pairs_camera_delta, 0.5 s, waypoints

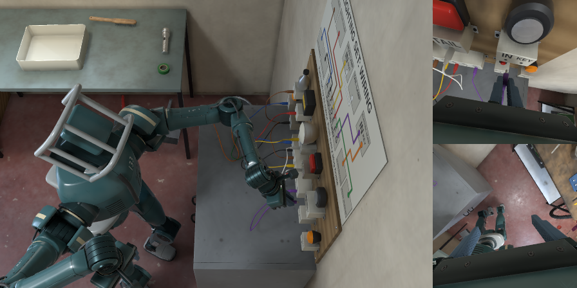R -243 344 1062, 1 52 85, -47 75 -46, 110. L 246 190 1376, 59 44 68, -3 85 -53, 11. Base. Camera 2421, -1 -52 -85

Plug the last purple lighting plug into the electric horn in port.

R: position x=+0 y=+0 z=+0 | L: position x=+17 y=-6 z=+1 rotation rx=+0.0 ry=+0.0 rz=+0.1 grip=-10 | base forward=+0 left=+0 turn_left=+0.0
